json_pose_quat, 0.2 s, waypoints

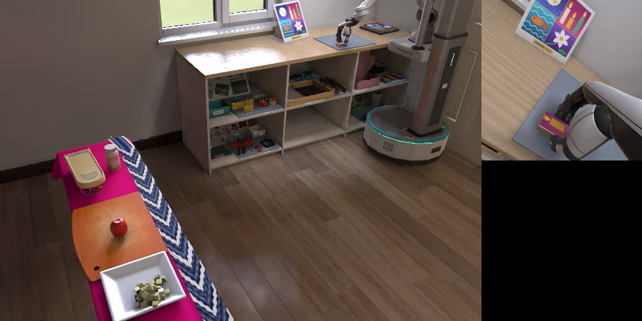R 427 413 38, 0 0 -100, 100 -1 0, 35, tips 21 37 177, 34 93 179, 9 94 178, -14 57 89, -30 56 80. Base. Camera -2009 2561 1005, 74 -39 -54, -46 -89 1
{"arm": {"position": [0.427, 0.413, 0.038], "rotation": [0.003, -0.709, -0.705, 0.001], "gripper": 0.035, "thumb": [0.021, 0.037, 0.177], "index": [0.034, 0.093, 0.179], "middle": [0.009, 0.094, 0.178], "ring": [-0.014, 0.057, 0.089], "little": [-0.030, 0.056, 0.080]}, "base": [0.000, 0.000, 0.000]}

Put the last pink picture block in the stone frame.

{"arm": {"position": [0.427, 0.413, 0.054], "gripper": 0.020, "thumb": [0.023, 0.047, 0.175], "index": [0.033, 0.087, 0.177], "middle": [0.009, 0.089, 0.177], "ring": [-0.014, 0.057, 0.085], "little": [-0.029, 0.056, 0.077]}}
